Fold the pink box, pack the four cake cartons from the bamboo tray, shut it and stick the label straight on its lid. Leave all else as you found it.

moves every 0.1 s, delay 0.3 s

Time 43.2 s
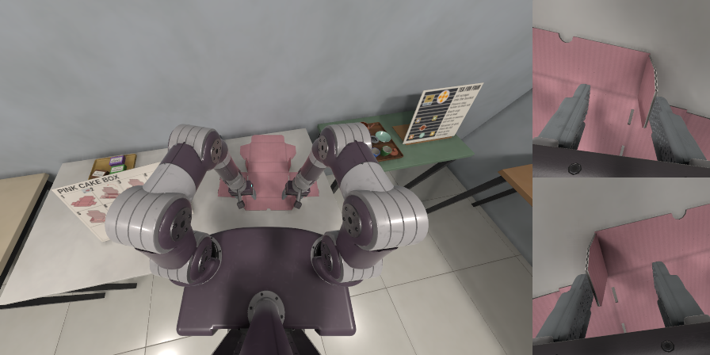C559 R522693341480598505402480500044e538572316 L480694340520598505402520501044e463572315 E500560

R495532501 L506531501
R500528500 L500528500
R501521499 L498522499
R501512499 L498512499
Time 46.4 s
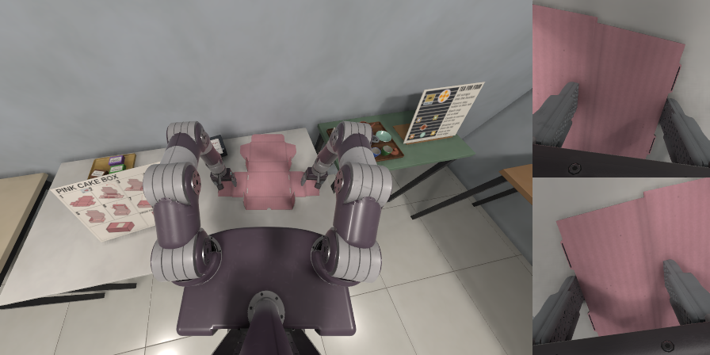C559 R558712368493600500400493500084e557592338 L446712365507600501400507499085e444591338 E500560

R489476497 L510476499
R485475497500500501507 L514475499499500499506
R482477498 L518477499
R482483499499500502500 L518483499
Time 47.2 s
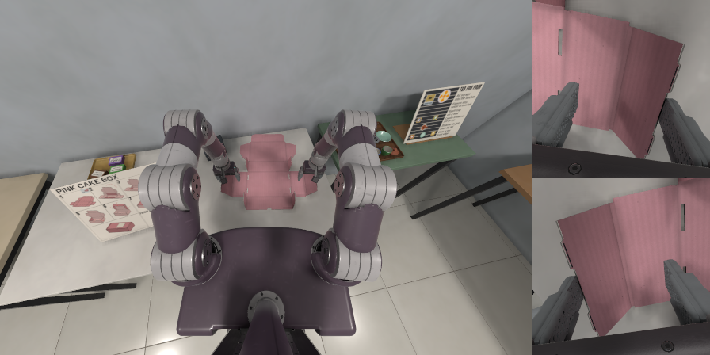C559 R551697368494600500400494499084e552579335 L453698365506600500400506499083e449578334 E500560

R517523499 L482522499500500499500
R512523498 L487522498501500499510
R506520498 L493520498501500500500
R502512498 L497512499
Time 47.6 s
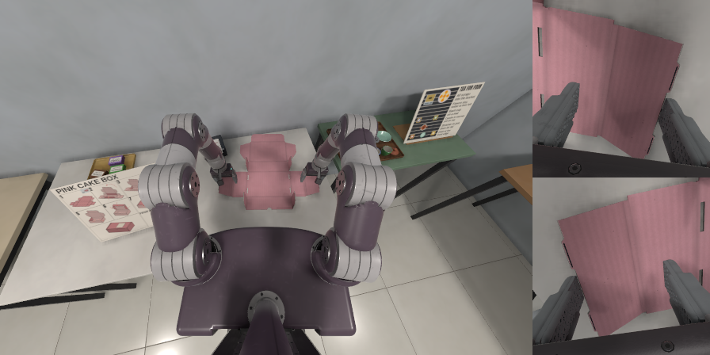C559 R557705368492600500400492499082e557586336 L446705365508600499400508499081e444585336 E500560

L499504499500500500490
hold
hold
hold
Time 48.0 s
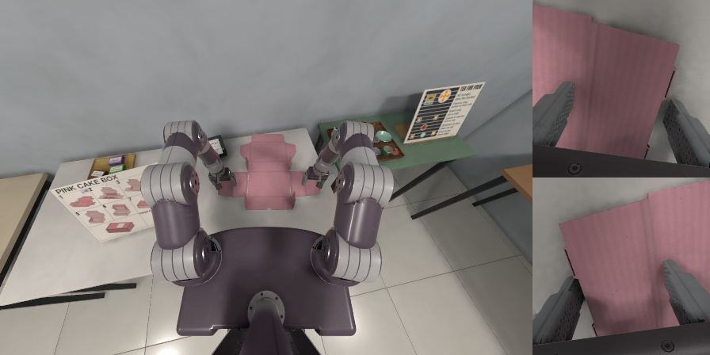C559 R559711368492600500400492499082e558592337 L444711365508600500400508499082e442590337 E500560

hold
hold
hold
R500498499 L500498498
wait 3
R497499501 L506499500
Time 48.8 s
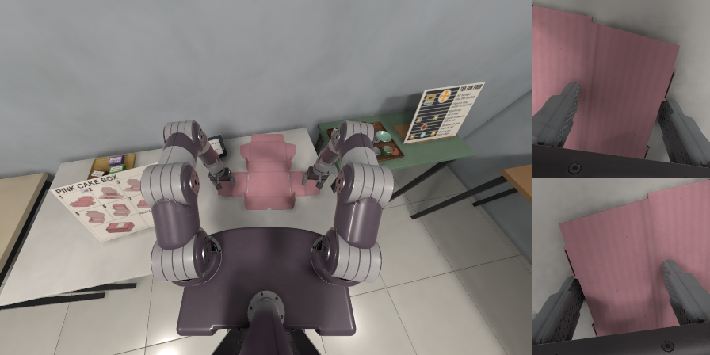C559 R559711368492600500400492499082e558591337 L444711365508600500400508499082e442590337 E500560

R493496502500499500495 L511497500500499500495
R491486501 L512487500
R490476500500500500491 L511475500500500500489
R485470499 L515469499
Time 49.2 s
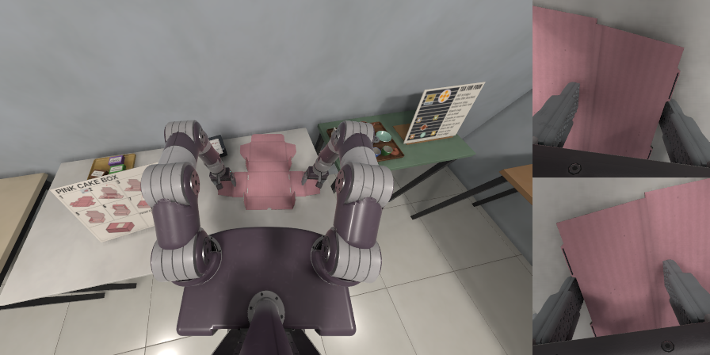C559 R558710368492600500400492499079e557591337 L446711365508600500400508499081e444590337 E500560

R480468499 L520468500
R471465499 L528465501
R463465499500500501490 L537464500500500500490
R457468499 L544468499
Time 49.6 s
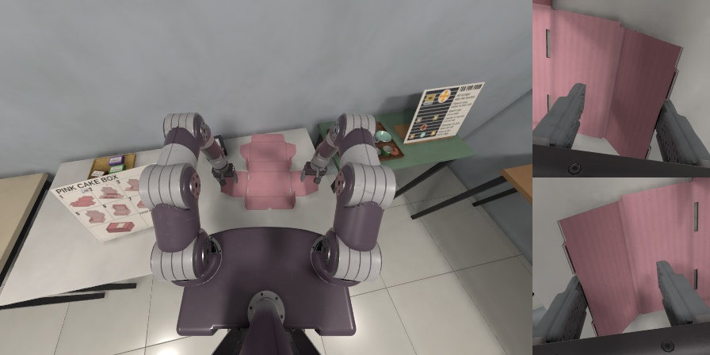C559 R552698369493600500400493499070e553580335 L452699365507600500400507498070e449579334 E500560

R454474499500500501489 L547474500500500499489
R452485499 L548485500
R456494499 L544494500
R483499499 L516500500
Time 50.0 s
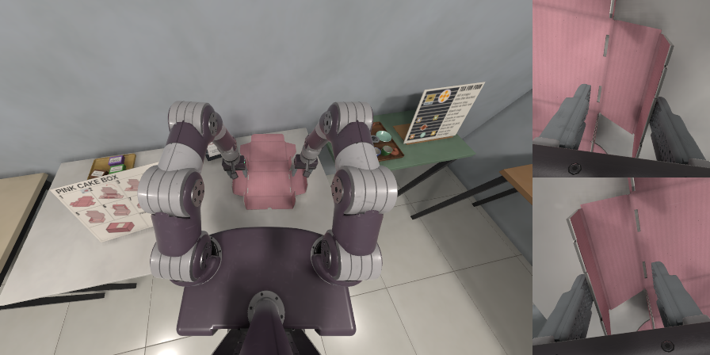C559 R535685369493600500400493499050e541569331 L470685365507600500400507498050e460569329 E500560

R514501499 L485501499
R530501499 L470501499
R534502499500500500506 L466502498500500500506
R540506499 L459506498
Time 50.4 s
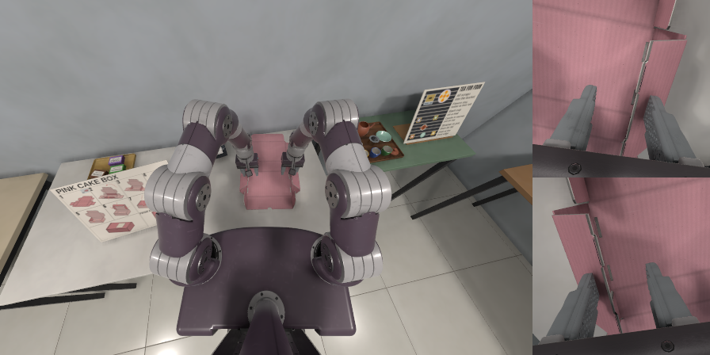C559 R527684368492600500400492499050e537569330 L477684366507600500400507498050e464568328 E500560

R545509499500500500507 L454508498500500500504
R540500499 L460500499
R527489500501497500509 L472489497501503500491
R505487505502485498500 L493487490503514502500
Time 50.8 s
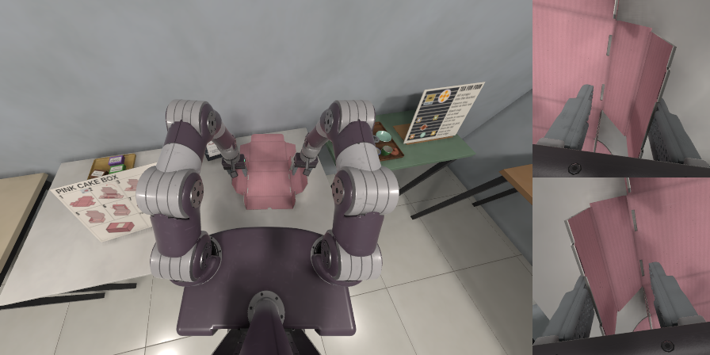C559 R544686368492600500400492499060e548570331 L460686365508600500400508498060e454569330 E500560

R484491509502473497508 L511491482505526504496
R474495512502467497500 L521495479505533505500
R472499512501466497505 L524499478504534505500
R472503510501466498500 L528504476503534504500
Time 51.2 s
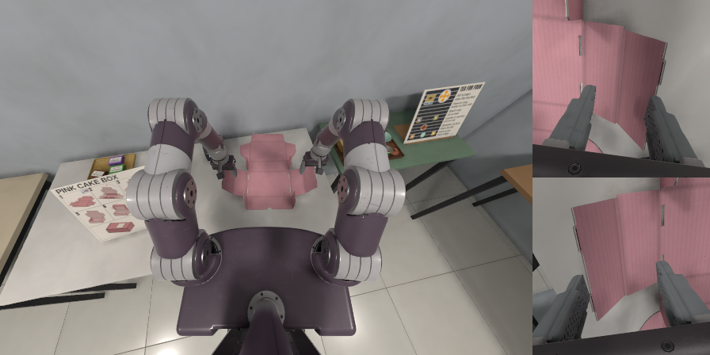C559 R547682371494600500403494478077e549568330 L456682362506600503402505519047e452564326 E500560

R471507508501466499505 L530508474503534503500
R471509507501466499500 L532510473502534503500
R471509508501466499504 L532511472502534504503
R471510508501467499500 L532511473502534504500
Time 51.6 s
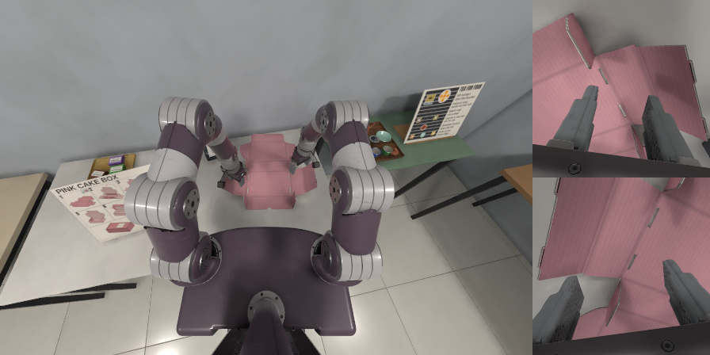C559 R535684375497600499426497433087e540572332 L468684352502600507424497565047e462562321 E500560

R472513507502468500503 L533513474502532503500
R475521506501471500500 L532521477501529503500
R479530506501475500500 L531529480501525502504
R483542506501480500500 L530538485500520501500
